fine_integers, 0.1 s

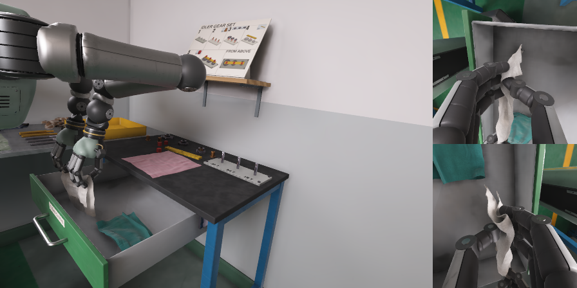R 240 -130 808, -25 5 -97, -95 20 25, 0, tips 0 -6 143, 23 1 144, 0 11 148, -23 1 144. L 275 32 803, -24 7 -97, 95 -21 -25, 0, tips 0 6 143, 23 -3 144, 0 -11 147, -23 -3 144. Base. Camera -159 -790 1153, 87 43 -25, 47 -88 11
23991,-12964,80811,18681,-23050,-2976,0,0,-641,14344,2303,105,14426,0,1091,14779,-2303,126,14434,27460,3158,80290,-22869,-18333,2151,0,0,563,14285,2303,-274,14392,0,-1140,14712,-2303,-343,14437,0,0,0

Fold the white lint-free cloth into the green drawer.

24384,-13000,78122,18657,-23009,-3052,4,0,237,13934,2303,4,14425,0,-36,14359,-2303,33,14398,27993,3097,77662,-22823,-18307,2286,0,0,-237,13885,2303,-253,14375,0,-252,14407,-2303,-320,14357,-4,5,4
